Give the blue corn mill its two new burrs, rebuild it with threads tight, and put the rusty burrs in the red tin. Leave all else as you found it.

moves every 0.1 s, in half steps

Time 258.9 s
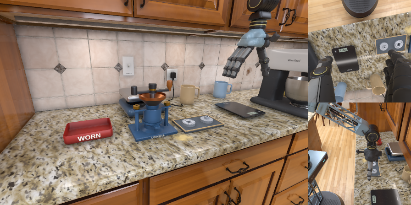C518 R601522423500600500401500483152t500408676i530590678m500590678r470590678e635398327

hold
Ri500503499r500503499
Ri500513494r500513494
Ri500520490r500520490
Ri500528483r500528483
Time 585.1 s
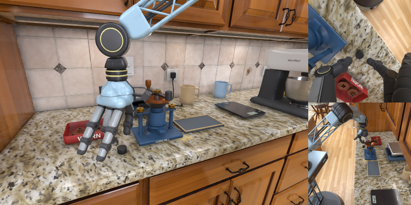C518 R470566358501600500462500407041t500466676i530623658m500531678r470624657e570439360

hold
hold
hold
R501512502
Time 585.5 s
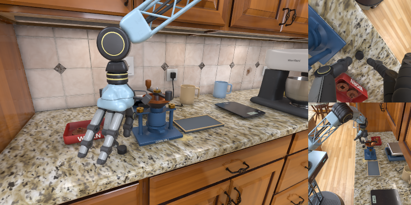C518 R470567358500600500463500407041t500466676i530623658m500531678r470624657e570439361

R501524502
R500536500
R500536500
R502530499
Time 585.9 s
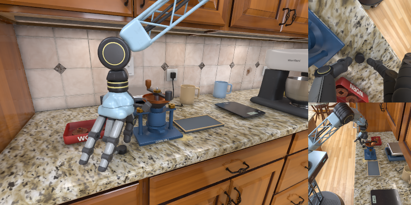C518 R470574358500600500463500407041t500466676i530623658m500531678r470624657e568442362

R500520500
R499510498
hold
Rm500501500
hold
Rt500501500m500499500
Rt500505500m500495500
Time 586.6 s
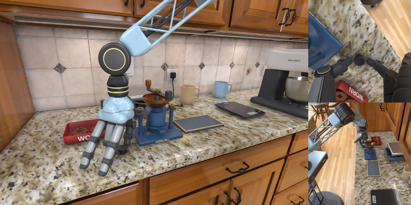C518 R470576358500600500463500407041t500466676i530623658m500530678r470624657e567443362

Rt500508500
Rt500506500
Rt500505500m500495500
Rt500505500m500495500
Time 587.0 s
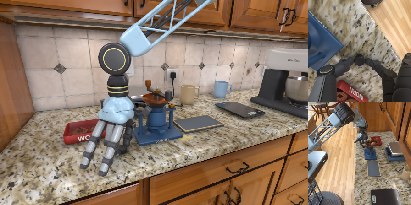C518 R470576358500600501463501407030t500472676i530623658m500525678r470624657e567443362

Rt500505500
Rt500504499i500501499m500495499r500499501
Rt500510496i500498502m500485494r500494505
Rt500516494i500494505m500476490r500493506
Rt500517494i500491507m500475490r500492506
R500494500t500517494i500490507m500475490r500492506
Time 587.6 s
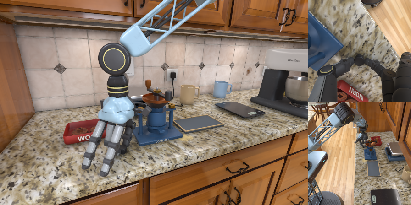C518 R470576358500600501463501407026t500474675i530616664m500522677r470618662e567443362

R500484500i500493505r500492506
R500466500r500492505
R502450499500496500500i500501499r500492505
R503428501500490500500r500492505
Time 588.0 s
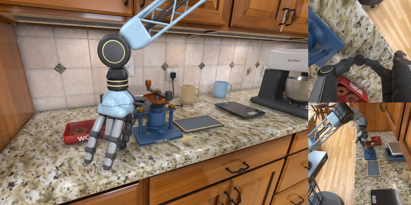C518 R470570358500600500464500407025t500474675i530605672m500522677r470608669e569440361

R506412504500484500500r500492505
R513400513500476500500r500492505e544466500
R519396519499470498500
R528398528499468498500
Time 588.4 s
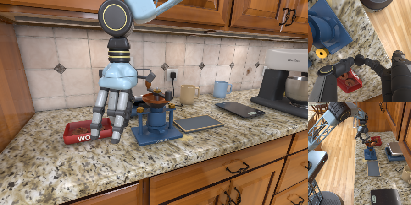C518 R473550360500600501480501402025t500474675i530603673m500522677r470599675e578432360

R535402537499466498500
R547412547499464498500
R555424558499464498500
R562438566500466500500
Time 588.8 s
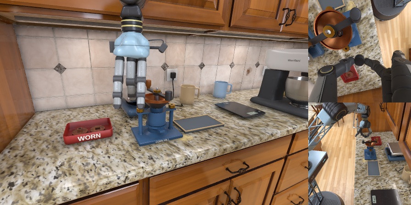C518 R482531370500600501505501400025t500474675i530603673m500522677r470598675e591426361

R568452570500468500500e572490520
R567468568499472498500
R559482563499478498500
R545492546499486498500
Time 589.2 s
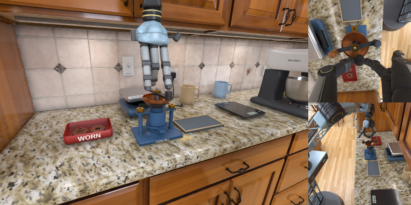C518 R495524384500600500526500403025t500474675i530603673m500522677r470598675e605424364

R532496534499492498500
R516500518
hold
hold
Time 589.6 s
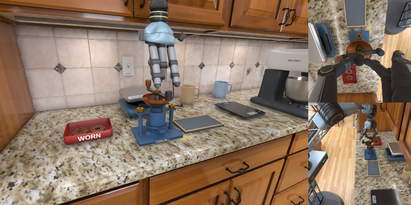C518 R499523388500600500529500404025t500474675i530603673m500522677r470598675e609424366

hold
R502506499
R500516500
R499520498
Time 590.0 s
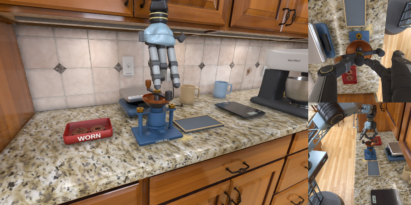C518 R499525388500600500529500404025t500474675i530603673m500522677r470598675e608425366

R500520500501500502500
R502516499
R503512501
hold
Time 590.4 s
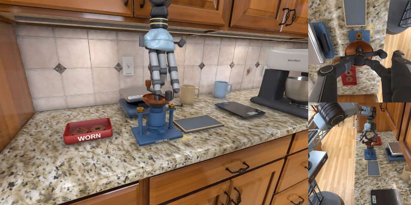C518 R499528388500600500529500404025t500474675i530603673m500522677r470598675e608425367

hold
hold
R500502500500534500500
R500500500500570500500
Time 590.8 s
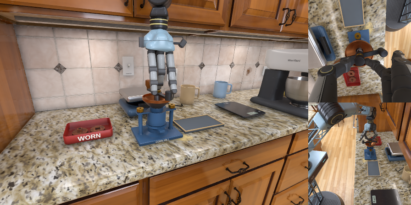C518 R499529388500600501514501401025t500474675i530603673m500523677r470598675e607424366

R500500500500586500500
R500500500498586501500e484480472
R502500499498586501500
R502500499500586500500
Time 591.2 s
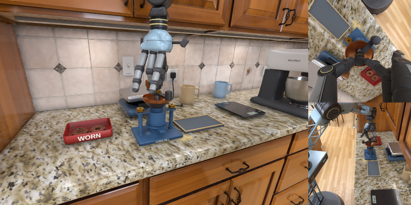C518 R499529388500600500452500412025t500474675i530603673m500523677r470598675e604419359

R502500499500586500500
R502500499500586500500
R502500499498586501500
R502500499498586501500
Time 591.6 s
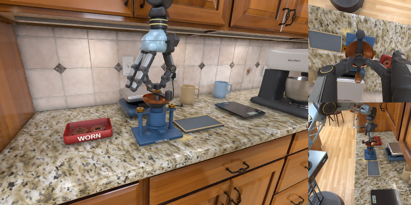C518 R499529388500600500409500458025t500474675i530603673m500523677r470598675e600415351

R502500499500586500500
R501500497500580500500e486488477
R501496497500550500500
R502492499
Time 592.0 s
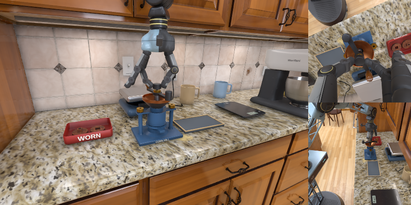C518 R499529388500600500400500503025t500474675i530603673m500523678r470598675e597413347

R499492498501502502500
hold
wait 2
Rt500509498i500503498m500487496
Rt500501500i500501500m500500501
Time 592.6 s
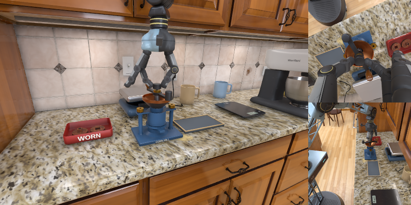C518 R499528388500600501400500503026t500474676i530603674m500523678r470598675e597412346

Rt500499500m500501500
hold
R502498499t500500499m500500499
Rt500499499m500501499r500502499
Rt500497499i500501499m500505499r500503498
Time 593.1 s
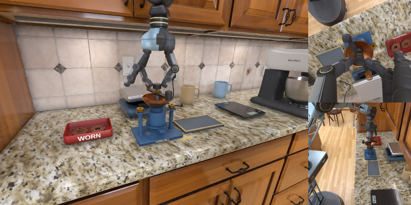C518 R499528388499600501400499503030t500472676i530603673m500525678r470598675e597412346

Rt500496500m500505500
Rt500498500i500505497m500503500r500506496
Ri500513492r500515491
R498496501499500504500i500514490r500516490
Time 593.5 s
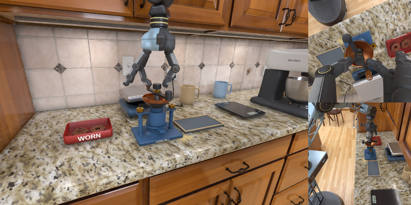C518 R499528388500600501400499503037t500469675i530609670m500529678r470606671e597412346

R494490500500500513500i500509493r500516489
R489486491501500521500t500499501i500505496r500511491
R483488474501500523500i500505496
R475492468502500518500t500501500
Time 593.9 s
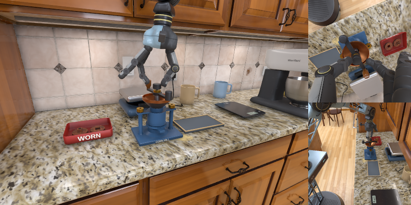C518 R497526386488599501401488503040t500466676i530616665m500529678r470621660e602409344

R466498473499500511500i500505496r500504496
R459502490t500504499i500505496
R458502508t500505499i500505496
R465502522t500505499i500504496r500505496
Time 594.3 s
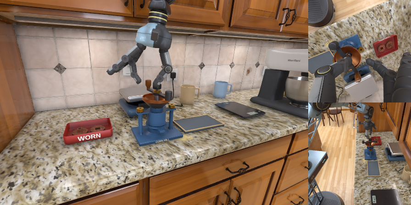C518 R489525383483599501401483503039t500467676i530621660m500529678r470621660e600410344

R476504535t500504499
R490502546r500503497
R506502542r500499500
R521500533t500498501r500499501
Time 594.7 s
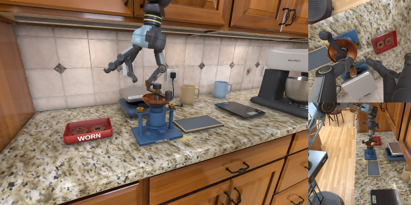C518 R486525390483599500401483503035t500470675i530623658m500529678r470624657e597414349

R533500523
R541500510t500495502
R544500494t500492502
R538500475t500491502
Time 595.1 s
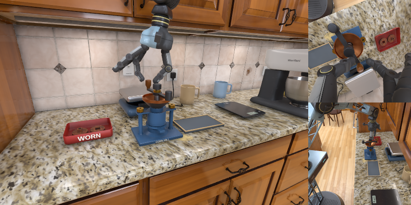C518 R494525394483598501402483503031t500474675i530624658m500529678r470624658e602412348

R525502462t500490502
R510504454t500491502
R495506453
R479504463
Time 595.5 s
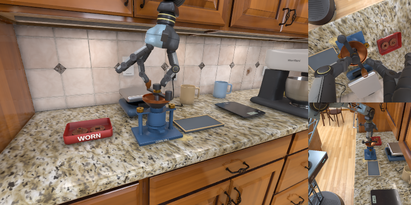C518 R497525386483599501401483503042t500464677i530624658m500529678r470624658e604408343

R467502475500500500500t500499500
R461502490t500502500
R460502505t500505499
R463502521t500508499
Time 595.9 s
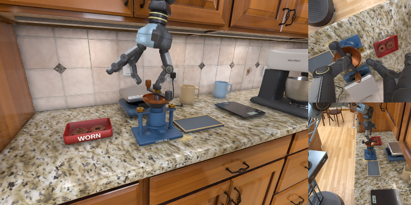C518 R489525382484599501401484503046t500460677i530624658m500529678r470624658e599410344

R475502538t500510499
R491504549t500508499
R510502549t500504499
R522500535
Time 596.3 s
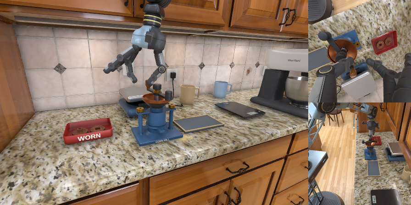C518 R486526391483599501401483503034t500472675i530624658m500529678r470624658e597414348

R533500523t500499500e526498508
R539500510t500497501
R545500496t500494502
R539500477t500491502
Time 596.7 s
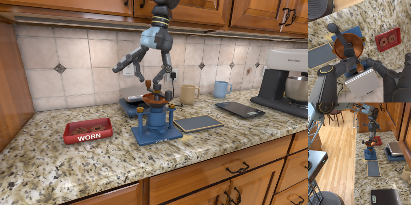C518 R493526394483598501402483503030t500476674i530624658m500529678r470624658e602412348

R527502461t500490502
R510502454t500491502
R493504454t500493502
R479504461
